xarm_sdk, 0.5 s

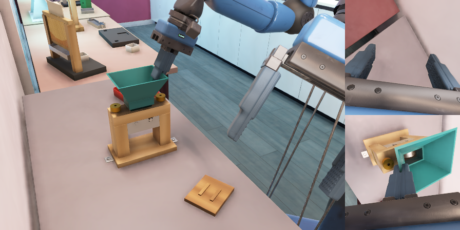R 506 -137 211, 46 10 -88, 86 19 47, 2. L 473 339 321, 56 18 -81, 75 -53 40, 94. Base. Camera 631 536 504, -20 -84 -51, -97 24 -1
right.set_servo_cartesian([506.3, -136.8, 211.3, 151.9, 0.0, 102.7])
right.set_gripper_position(21)
left.set_servo_cartesian([472.8, 339.0, 321.0, 153.7, -25.4, 66.4])
left.set_gripper_position(850)
base.move(0.0, 0.0, 0.0)

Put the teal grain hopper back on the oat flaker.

right.set_servo_cartesian([505.7, -136.5, 207.0, 151.7, 0.0, 102.7])
right.set_gripper_position(0)
left.set_servo_cartesian([472.7, 339.0, 321.1, 153.7, -25.4, 66.4])
